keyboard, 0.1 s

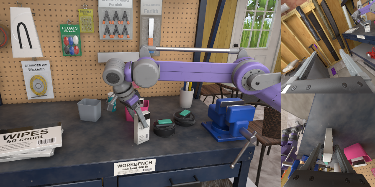R 6 390 727, 36 89 28, -62 0 79, 49. L 634 196 181, -100 7 -3, 0 41 91, 80. Camera 483, 1 35 94, 100 -2 0

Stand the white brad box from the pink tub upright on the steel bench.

R> d2 r20 w2 j1
